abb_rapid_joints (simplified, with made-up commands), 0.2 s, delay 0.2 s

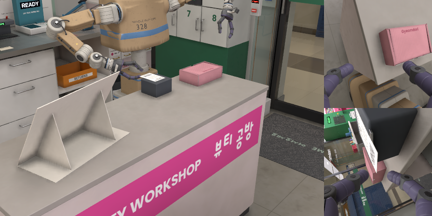R joints 104 104 -144 124 5 20 -109, 342 -317 83, 67 68 -29, -40 -1 -92, 26, tips 0 -22 146, 0 21 147. L joints 129 51 -117 98 -54 29 -130, 475 258 216, 28 -48 -83, -20 -88 44, 72, tips 0 45 146, 0 -44 146. Torso joints 483. Base. Camera 1779 -1664 775, -62 66 -41, 73 69 0
T_ROB_R: MoveAbsJ [104.0,104.2,-144.4,124.4,4.7,19.6,-109.4], v10, fine, tool0;
T_ROB_R: g_MoveTo 26.2;
T_ROB_R: Set_thumb [0.0,-21.7,145.8];
T_ROB_R: Set_index [0.0,21.1,146.5];
T_ROB_L: MoveAbsJ [129.2,51.5,-116.8,97.7,-53.9,29.1,-130.0], v10, fine, tool0;
T_ROB_L: g_MoveTo 72.3;
T_ROB_L: Set_thumb [0.0,44.8,146.1];
T_ROB_L: Set_index [0.0,-44.1,146.4];
Set_torso [482.9];
Set_base [0.0,0.0,0.0];

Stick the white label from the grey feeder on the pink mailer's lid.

T_ROB_R: MoveAbsJ [96.8,92.9,-145.8,120.3,20.1,18.5,-106.9], v300, fine, tool0;
T_ROB_R: g_MoveTo 26.6;
T_ROB_R: Set_thumb [0.0,-21.9,145.8];
T_ROB_R: Set_index [0.0,21.4,146.6];
T_ROB_L: MoveAbsJ [130.5,51.3,-119.1,98.2,-52.2,29.5,-129.3], v50, fine, tool0;
T_ROB_L: g_MoveTo 72.8;
T_ROB_L: Set_thumb [0.0,44.6,146.1];
T_ROB_L: Set_index [0.0,-44.3,146.4];
Set_base [0.0,-0.1,0.0];
